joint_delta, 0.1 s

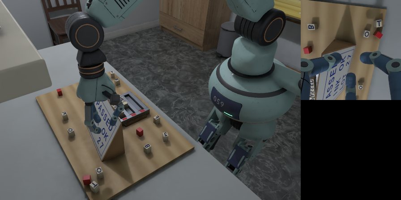R joints 6 33 84 9 55 13, 556 -31 970, 2 11 -99, 91 -41 -3, 35, tips 0 -26 146, 22 13 147, -23 13 146. Torso joints 281. Base. Camera 723 435 1429, -45 -64 -62, -82 58 0

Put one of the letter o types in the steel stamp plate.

R468565439498492409499t500500500i500500500m500500500 B500500500
